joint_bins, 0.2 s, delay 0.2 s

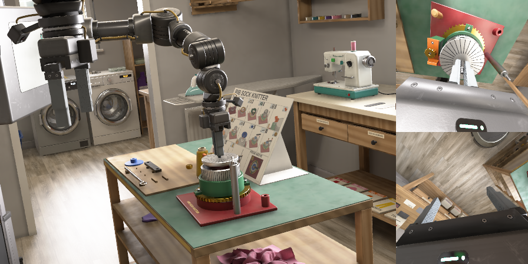R joints -15 128 14 116 -68 30 131, 396 -493 427, 0 0 -100, 0 100 0, 110. L joints 91 15 -112 79 -68 5 -2, 579 154 168, 1 0 -100, 41 -91 0, 9. Torso joints 915. Base. Camera 676 -1294 557, -10 97 -22, 99 8 -10

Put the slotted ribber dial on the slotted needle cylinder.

127 129 128 127 129 128 128 255 127 127 127 126 129 128 127 0 128 128 128 128
